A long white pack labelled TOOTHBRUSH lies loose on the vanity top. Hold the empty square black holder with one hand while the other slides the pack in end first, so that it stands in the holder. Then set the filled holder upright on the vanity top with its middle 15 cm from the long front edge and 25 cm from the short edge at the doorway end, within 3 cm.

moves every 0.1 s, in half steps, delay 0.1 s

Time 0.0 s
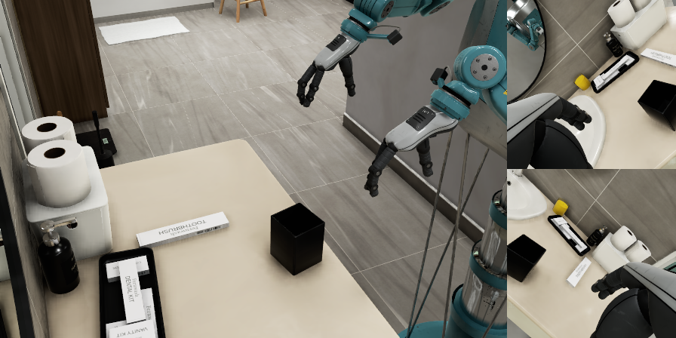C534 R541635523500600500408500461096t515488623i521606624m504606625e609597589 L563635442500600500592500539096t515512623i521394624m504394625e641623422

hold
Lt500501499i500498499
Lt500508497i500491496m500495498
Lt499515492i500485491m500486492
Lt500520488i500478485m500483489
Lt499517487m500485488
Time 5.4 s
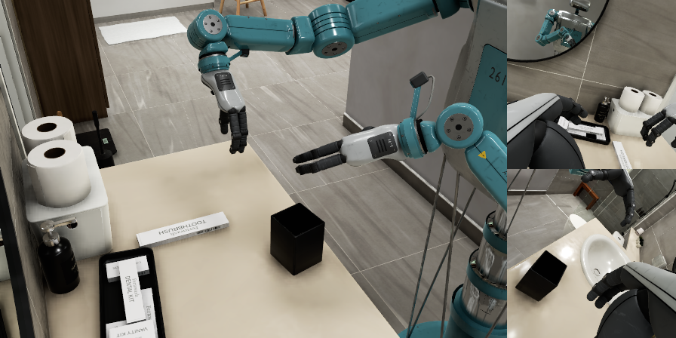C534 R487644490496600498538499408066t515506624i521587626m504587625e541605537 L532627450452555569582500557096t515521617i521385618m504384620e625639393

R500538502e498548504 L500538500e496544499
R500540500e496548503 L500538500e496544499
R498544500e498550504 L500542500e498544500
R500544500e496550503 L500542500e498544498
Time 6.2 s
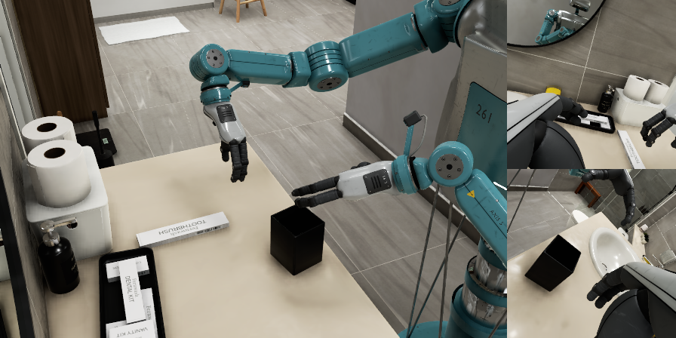C534 R487662490496600498538500408066t515506624i521587626m504587625e539627539 L532645450452555569582500557096t515521617i521385618m504384620e624658392

R500540500e495550505 L500542500e496546499
R500540500e496550503 L500540500e494546499
R500542500e496550503 L500540500e494546499
R500544500e496552503 L500544500e496546499
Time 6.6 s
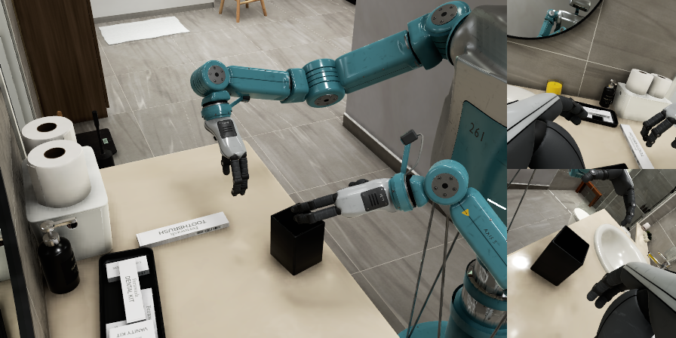C534 R487671490496600498538500408066t515506624i521587626m504587625e538637540 L532653450452555569582500557096t515521617i521385618m504384620e623668392

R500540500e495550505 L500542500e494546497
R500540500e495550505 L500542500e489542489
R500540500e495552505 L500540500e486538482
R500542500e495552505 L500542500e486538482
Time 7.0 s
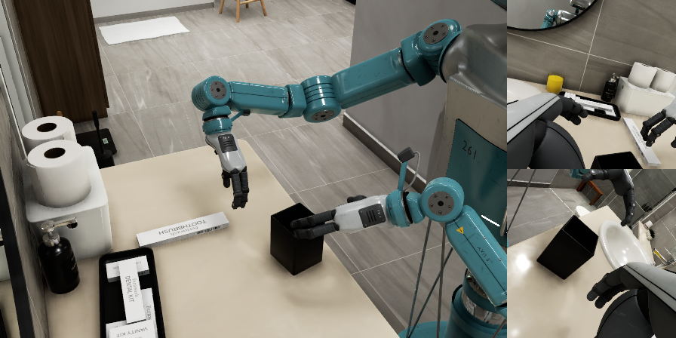C534 R487679490496600498538500408066t515506624i521587626m504587625e537649541 L532662450452555569582500557096t515521617i521385618m504384620e621677390

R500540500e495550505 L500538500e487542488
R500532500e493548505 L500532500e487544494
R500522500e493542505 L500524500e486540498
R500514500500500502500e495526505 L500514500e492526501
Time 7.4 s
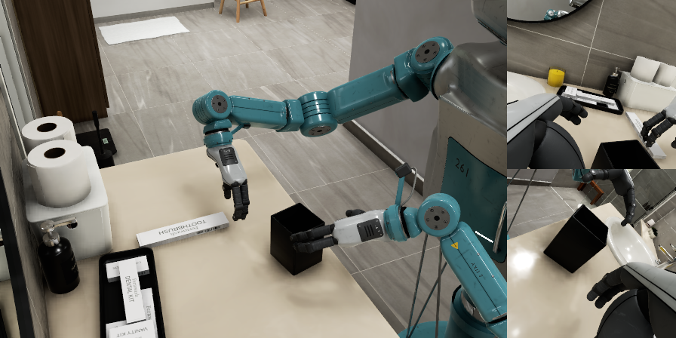C534 R487686490496600498538500408066t515506624i521587626m504587625e536659542 L532669450452555569582500557096t515521617i521385618m504384620e618686389

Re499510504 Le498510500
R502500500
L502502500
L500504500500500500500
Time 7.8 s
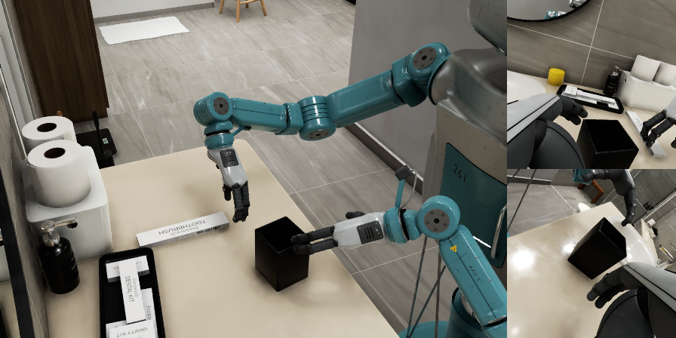C534 R487687490495600498538500408066t515506624i521587626m504587625e536660543 L532670450452555569582500557096t515521617i521385618m504384620e618687389

hold
hold
R475494507 L489498474
R450494512 L474498450500502500500
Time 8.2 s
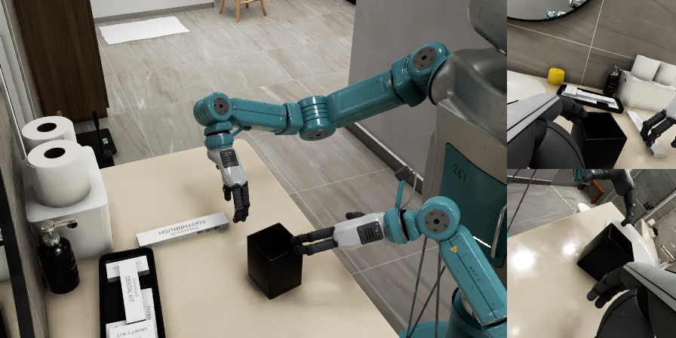C534 R485686491495600498538500408066t515506624i521587626m504587625e535659542 L531670448452555569582500557096t515521617i521385618m504384620e618687388

R442524513 L449508439500504500500
R450558512t500503500i500499500m500497500 L432520449500506500500e483476462
R469564508i500497500 L434530483e477486489
R486550502t500502500i500501500m500499500 L447538518
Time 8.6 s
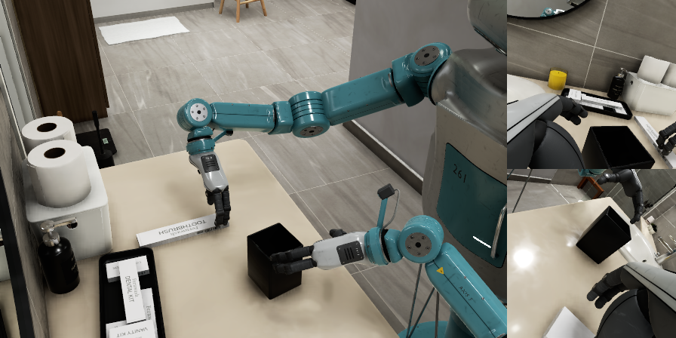C534 R475695493496600497538499408063t515508624i521586626m504585625e531654536 L519673439455555570584500554096t515521617i521385618m504384620e614682381

R498534502t500507500i500496500m500498500 L465534536
R500524502t500501500i500499500m500499500 L478528533t500498502i500502502m500502502
R500514500t500504500i500498500m500498500 L485520524500500500500t500498501i500501500m500501500
Rt500498500i500499500m500499500 L490516519t500490504i500506503m500504501
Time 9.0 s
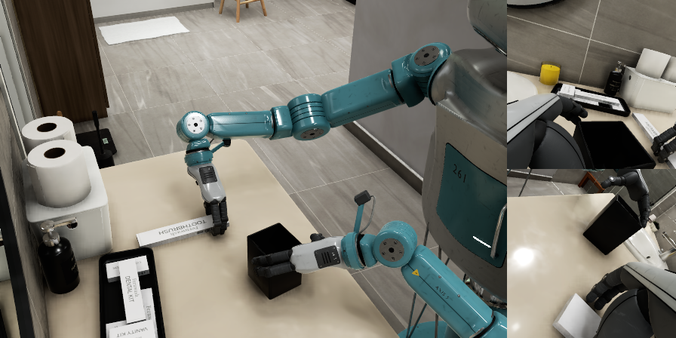C534 R475700494495600497538500408058t515511624i521584626m504584625e531655535 L513679445455555570584500554096t515520619i521386619m504385621e611684388

L493510511t500499500i500502501m500501500
Lt500494502i500506503m500503501
Rt499497500 Lt500488503i500510503m500505502
Lt500504499i500499500m500499500
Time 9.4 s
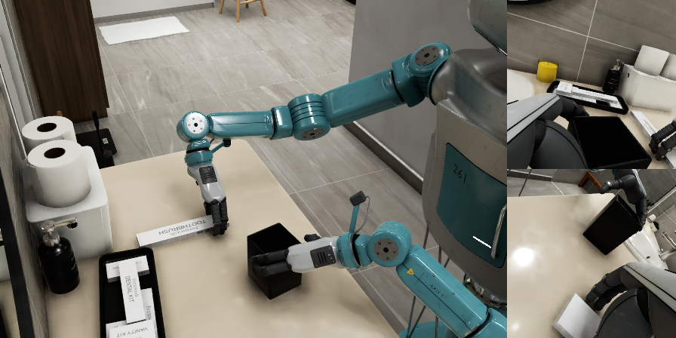C534 R475700493495600497538499408058t515511624i521584626m504583625e531655535 L513681447455555570584500554096t515513621i521393622m504389621e611684389

Rt499502500i500498500m500497500 Lt500506498i500495498m500498500
R496504501t500505500i500496500m500495500 Li500493498
R492502501m500495500
Rt500505500m500495500
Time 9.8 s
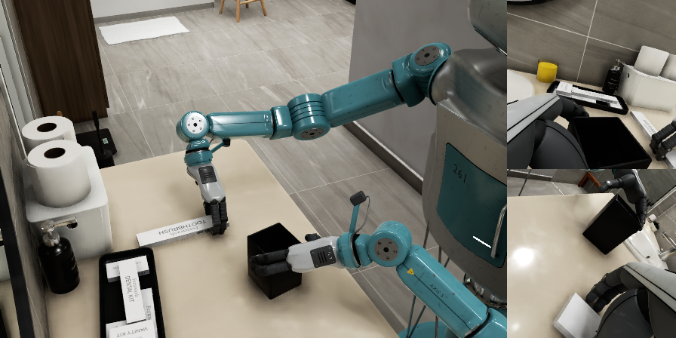C534 R474700494495600498538500408053t516513624i521583626m504579625e530654534 L513680447455555570584500554096t515518619i521387621m504387621e611684389

Rt500504500i500495500m500495500
Rt499504500i500495500m500495500
Rt500504500m500495500
Rt500504500i500495500m500495500
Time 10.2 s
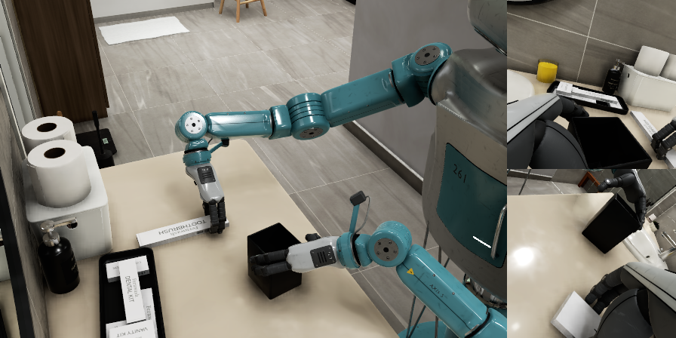C534 R474700493495600498538500408045t515516625i521580626m504574626e530654534 L513680447455555570584500554096t515519619i521387621m504387621e611684389

Rt500499500i500495500m500501500 Lt500498501i500505502m500502501
Ri500495500m500501500 L494500499t500496503i500507504m500505503
Ri500494500 L488498498
L490498499t500496503i500505503m500504503
Ri500493500 Lt500493503i500504502m500505502
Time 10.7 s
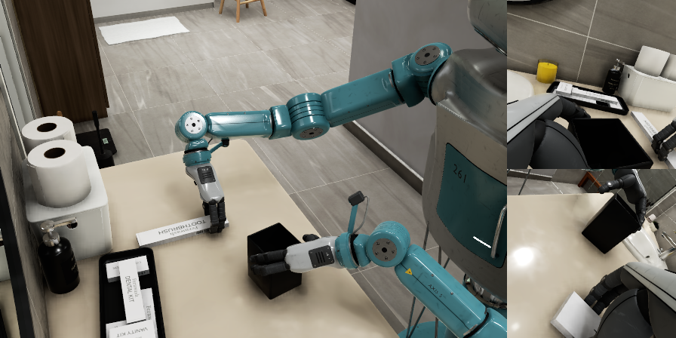C534 R474699493495600497538499408045t515515625i522576626m504575626e530654534 L511680447455555570584500554096t515516622i521393624m504391624e610684389

Ri500493500 Li500504501m500505501
Ri500493500 Lt500494502i500499500m500506500
Ri500492499 Lt500497501
Rt500505500i499495499m500498500 Lt500497501m500505500
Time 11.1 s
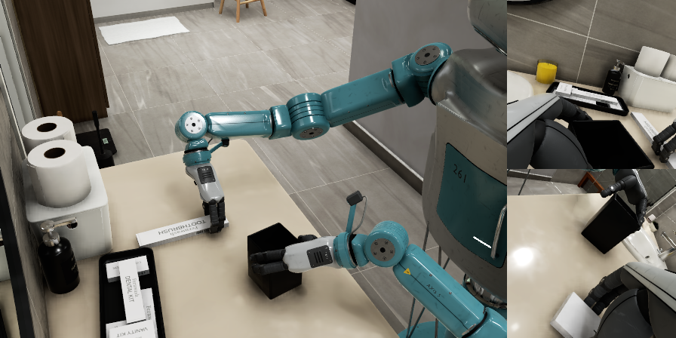C534 R474699493495600497538499408044t515515625i522573626m504575626e530654534 L511680447455555570584500554096t515509624i521396625m504398625e610684389

Rt501510499i499493498m500496499 Lt500499500i500498499m500505500
Rt501516498i499491498m500495499 Lm500505500
Ri500490498 Lt500501500m500505500
R500498502t501515498i500488498m500495499 Li500499500m500505500
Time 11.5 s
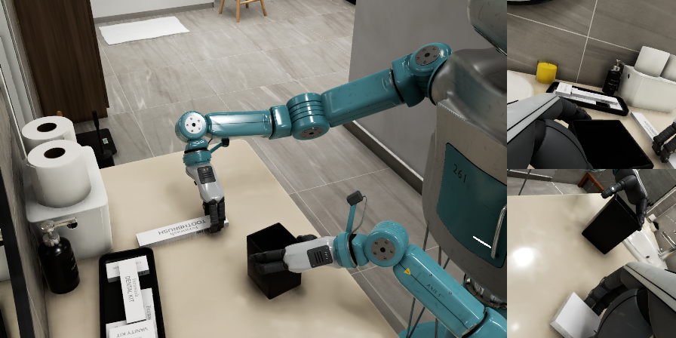C534 R474699493495600497538499408040t515517624i521572626m504573625e530654534 L511680447455555570584500554094t515507624i521394624m504403625e610684389

R502480502500500498500 Li500499500m500505500
R504456501499502494500 Lt500486503i500507502
R510436499496510485500 Lt501470503i499516504m500507500
R518428500493516475500 Lt501459501i499523504m500512500
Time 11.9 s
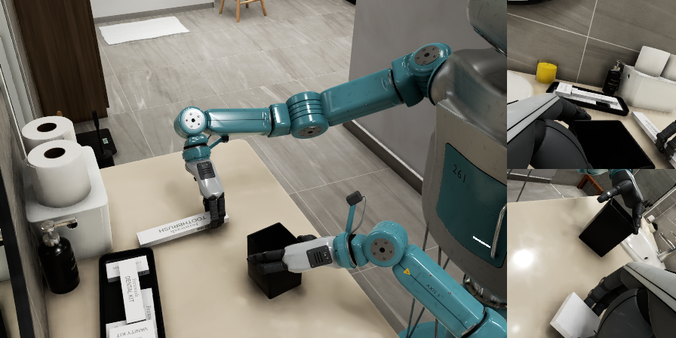C534 R474693493499600497537498407039t515517625i522571626m504572625e530652535 L511680447455555570584500554088t515504625i521397625m504405625e610684389

R520426501490518468500 Lt501467500i499519503m500515499
R518426500490518466500 Lt500472498i499521504m500520498
R514428500490518466500 Lt500472497
R512430498490518466500e491470509 L500500500
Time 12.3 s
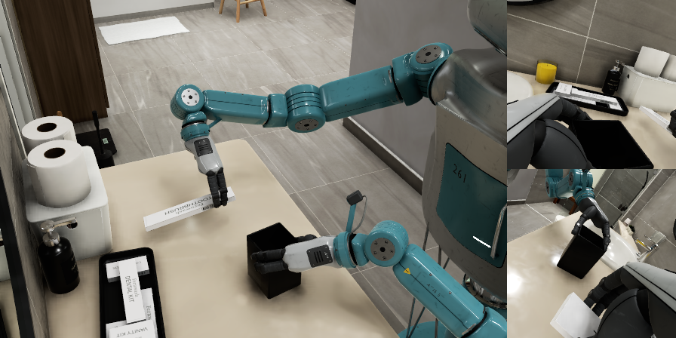C534 R479677493520597489522484404039t515517625i522571626m504572625e528647535 L511680447454555570584500554078t515496626i521400626m504407626e610684389

R512432498490518466500e492468517 L497486506t502469498m500515498
R510432499490520466500e494474513 L494472515
R508434497490520466500e495480509 L485462540t504466498i499518502m501513498
R509436495490518466500e499482510 L476466563
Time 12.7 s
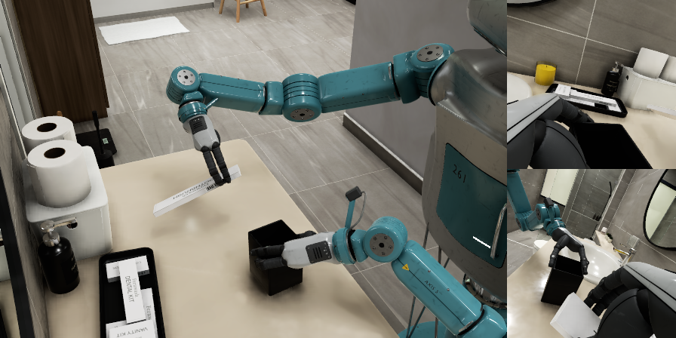C534 R482662492540589477503474403039t515517625i522571626m504572625e526641538 L510676449455555570584500554078t513499625i521402627m503409626e606682392

R508438497488518466500e498488512 L470478577
R508438497488518468500 L470492579e455478549
R506442497490518468500 L476500565e460474527
R505444495490520466500 L482500548e468476512
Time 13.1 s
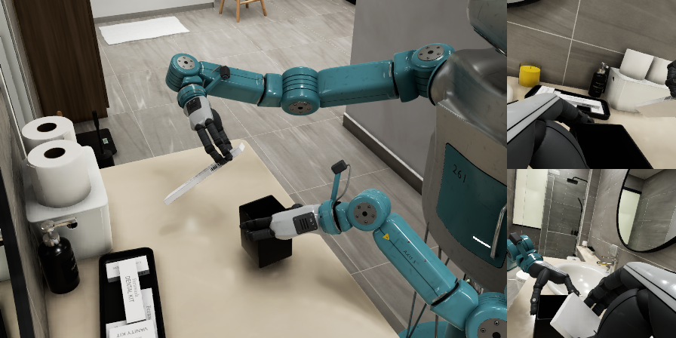C534 R485648491556575464483468407039t515517625i522571626m504572625e526639540 L504673465455555570584500554079t514501625i522402627m504411626e596678402

R503448494490520466500 L491500525i498517502m500510498e483486506
R501450496490518466500 L497500508
R497452496490518466500
R497456496490518466500
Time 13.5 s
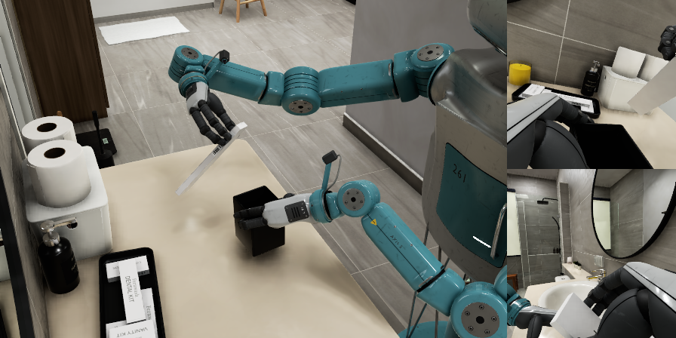C534 R485636489566556451463468413039t515517625i522571626m504572625e527641542 L502673469455555570584500554079t514501625i521402627m503411626e594676403

R499460496490520468500 Lt505464498
R502464496488520468500
R507468495488518466500
R511472493490518466500
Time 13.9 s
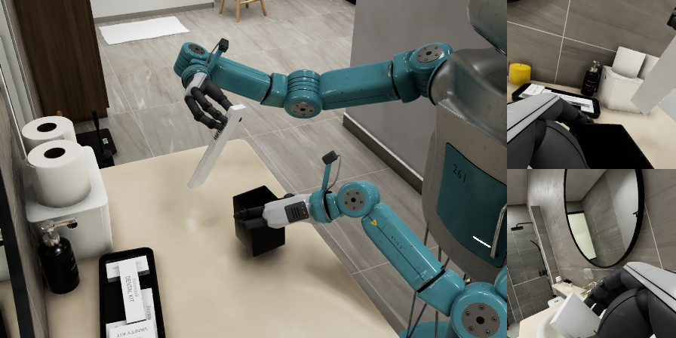C534 R485627488570536438444473422039t515517625i522571626m504572625e530647545 L502673469455555570584500554079t515501625i521402627m503411626e594676403

R515478492490520466500
R517482492490520466500e531550522
R517488492490518468500
R517492492488518468500
